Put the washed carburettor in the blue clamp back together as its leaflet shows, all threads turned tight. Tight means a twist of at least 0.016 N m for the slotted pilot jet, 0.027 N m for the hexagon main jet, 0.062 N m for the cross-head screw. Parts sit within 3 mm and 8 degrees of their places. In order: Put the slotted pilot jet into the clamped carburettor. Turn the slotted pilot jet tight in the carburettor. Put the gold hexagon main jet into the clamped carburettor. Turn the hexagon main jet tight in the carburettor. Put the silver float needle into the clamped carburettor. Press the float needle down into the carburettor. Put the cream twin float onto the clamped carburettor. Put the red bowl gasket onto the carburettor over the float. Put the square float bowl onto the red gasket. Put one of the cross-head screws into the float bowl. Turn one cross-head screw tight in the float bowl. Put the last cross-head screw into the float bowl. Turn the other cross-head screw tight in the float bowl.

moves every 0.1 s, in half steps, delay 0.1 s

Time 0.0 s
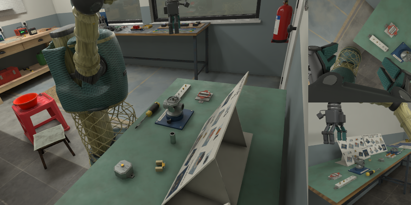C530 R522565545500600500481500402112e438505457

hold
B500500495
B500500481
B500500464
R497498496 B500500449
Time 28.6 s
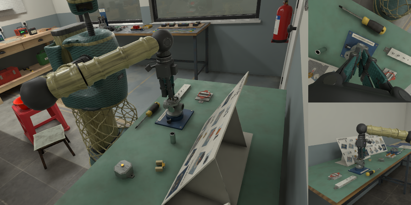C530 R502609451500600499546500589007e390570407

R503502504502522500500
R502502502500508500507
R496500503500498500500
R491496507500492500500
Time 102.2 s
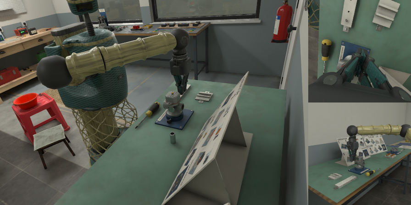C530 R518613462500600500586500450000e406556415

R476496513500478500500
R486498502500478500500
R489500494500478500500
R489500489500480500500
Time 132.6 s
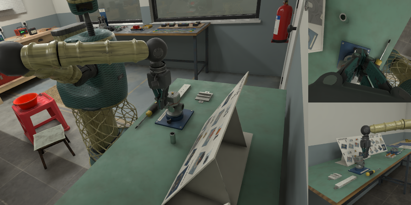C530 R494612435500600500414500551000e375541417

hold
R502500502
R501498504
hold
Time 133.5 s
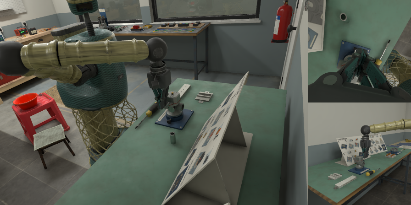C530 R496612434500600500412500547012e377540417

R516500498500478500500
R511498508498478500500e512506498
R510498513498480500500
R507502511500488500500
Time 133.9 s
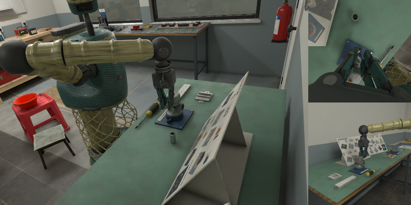C530 R499612434500600500405500532017e381541417

R503502506
R500502502
R500502502500500500483
hold
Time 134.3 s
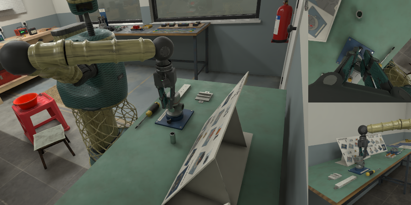C530 R500612435500600500404500528017e381541417

hold
hold
R500502502500502500500
R498506502500514500500
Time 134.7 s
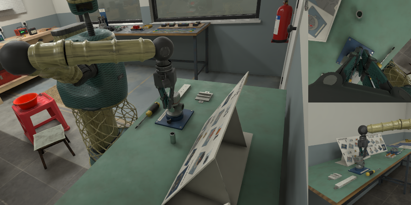C530 R500612435500600500404500528007e381541417

R496510503500528500500
R495510505500534500500
R493510505500534502500e498496502
R495510505500534502500e500496502
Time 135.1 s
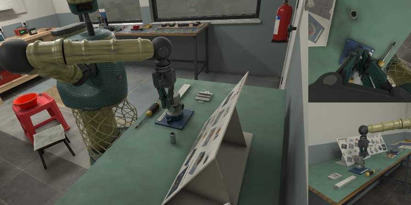C530 R499612436501600500411501546008e379539418

R495510505500536502500e499494504
R495510505500536502500
R495510505500532502500
R496506503500520502500
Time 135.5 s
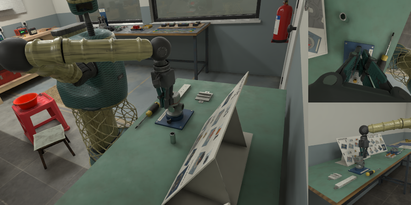C530 R498612437501600500428501569007e379537419

R498502502
hold
hold
R500500502500502502510
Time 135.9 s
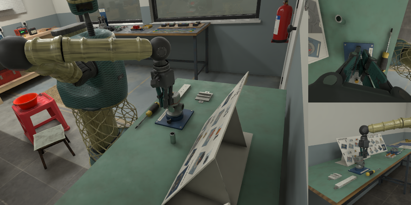C530 R498612437501600500429500571007e379537419

hold
hold
hold
R500502502
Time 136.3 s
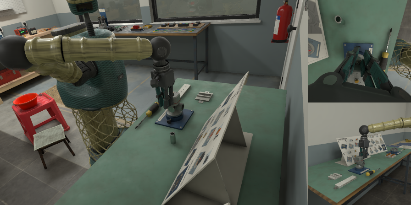C530 R497612437500600500430500571017e379537419

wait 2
R504500499500472500500e505510495
R509498495500444500500
R511498495500434500500e509520489
R510498497500438500500e509520489
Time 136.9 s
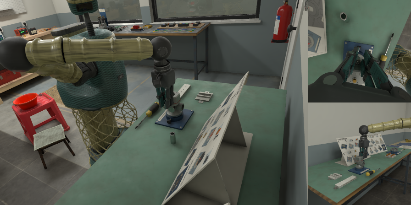C530 R499612436500600500414500550018e380539418

R506500497500460500500e505512495
R502504500500486500483
hold
hold
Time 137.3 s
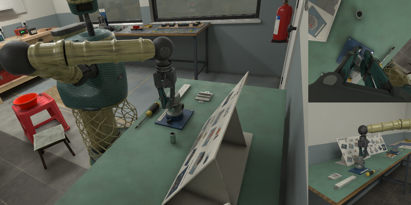C530 R500612435500600500404500528014e381541417

hold
R500502502500502500500
R497506504500514500500
R495510505500528500500
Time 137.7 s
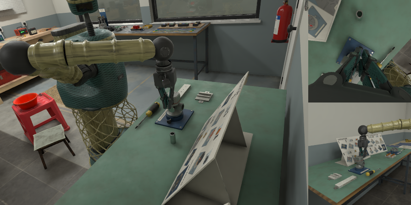C530 R500612435500600500404500529007e380541417

R493510505500536502500e498496502
R493510505500536502500e498496502
R493510505500534502500e499494504
R493510505500536502500e499492504
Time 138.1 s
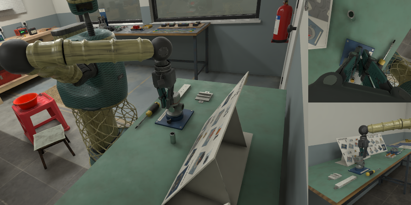C530 R499612436501600500414501551008e379539418

R493510505500536502500e501490506
R495510505500534502500e501490506
R495506505499522504500e503494504
R497502504
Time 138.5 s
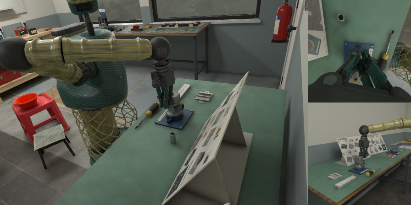C530 R498612437501600500429501570007e379538419

R498502502500504502500
hold
hold
R498500502500502502510
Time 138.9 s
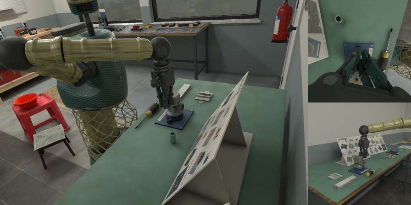C530 R498612437501600500430500571007e379537419

hold
hold
hold
R502502502500500500500
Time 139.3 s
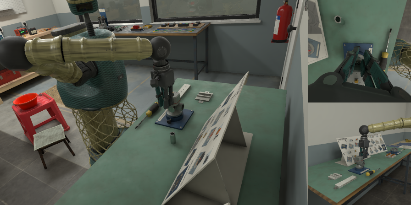C530 R497612437500600500430500571018e379537419

hold
hold
R504500499500474500500
R509498495500444500500e507516491
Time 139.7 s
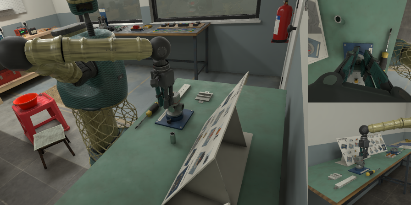C530 R498612437500600500424500566018e379538419

R511498493500434500500e509520489
R509500493500438500500e509518491
R506504497500462500500
R502510500500486500483
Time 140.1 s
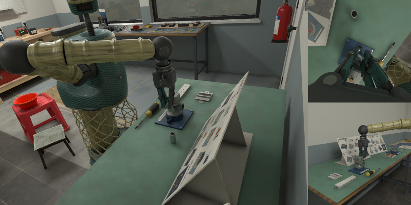C530 R500612435500600500404500529017e381541417

R500510502
hold
R500510502
R500510502498506502500
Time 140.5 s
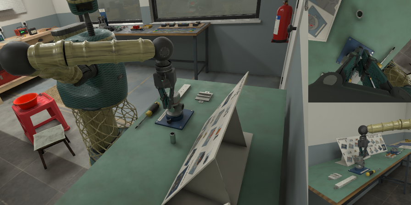C530 R500612435500600501404500528007e381541417

R495510505498530502500
R491512507500554502500e493490505
R489512509500566502500e493488505
R489512509500564502500e495484507
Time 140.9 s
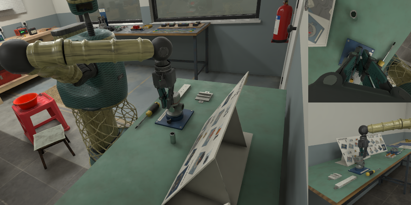C530 R499612436501600500414501552008e379539418

R493506507500542502500e499486508
R496502503e501494504
R498502502500504502500e502498502
Re502498500
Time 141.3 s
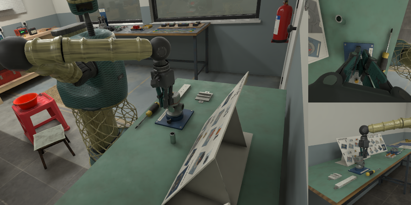C530 R498612437501600500429501571007e379537419

hold
R498502502500502502500
R498502502500502502510
hold
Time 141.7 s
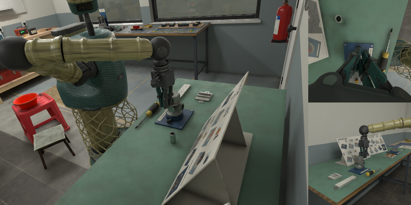C530 R498612437501600500429500571007e379537419

hold
R500502502
hold
hold
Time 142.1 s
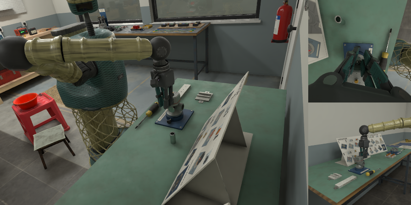C530 R497612437500600500430500571017e379537419

R504500499500474500500
R507498493500444500500e505518491
R511498493500434500500e509522489
R511500495500438500500e509518491
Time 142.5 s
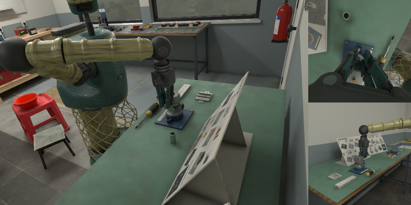C530 R499612436500600500410500545018e380540418

R508504497500462500500
R502510500500486500483
R500510502
hold
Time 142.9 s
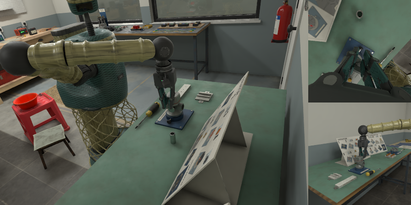C530 R500612435501600501404500528008e381541417

hold
hold
hold
R498512502498510502500
R496514501498518502500
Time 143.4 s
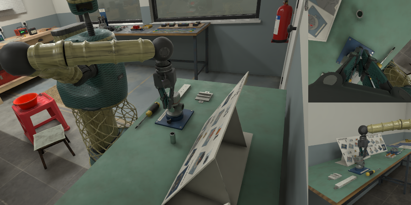C530 R500612435501600501404500528007e380541417

R496514501500520502500
R496514501500522502500
R496514501500522502500e500500500
R496514503500522502500e502502500
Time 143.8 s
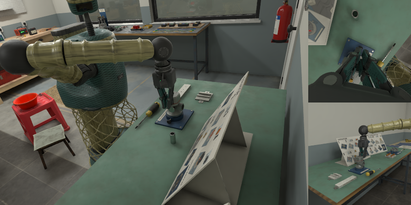C530 R499612436501600500410501543007e380540417

R496514503500522502500e502498502
R496514503500522502500e502496502
R496514503497520504500e502496502
R496514503497520504500
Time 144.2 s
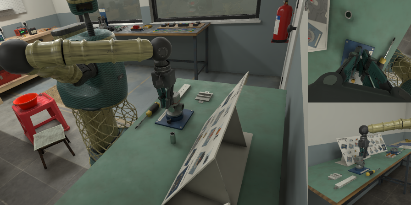C530 R498612436501600501416501554008e379540418

R496514503500522502500
R496514503500522502500
R496514503500522502500
R496514503500520502500
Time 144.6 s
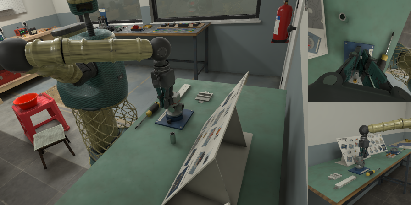C530 R498612436501600501425501566007e379538419

hold
R498514502499506504500
hold
hold
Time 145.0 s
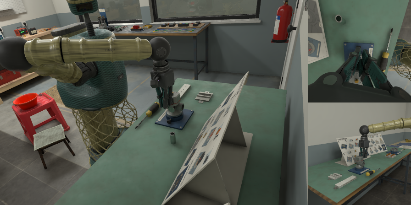C530 R498612437501600501430500571007e378537419

R498508502
R498502502498500502510
hold
R498500502
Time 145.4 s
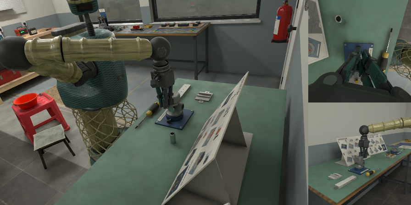C530 R497612437501600500429501571018e378537419

R500502502500502502500
hold
hold
R504500499500472500500e505512493
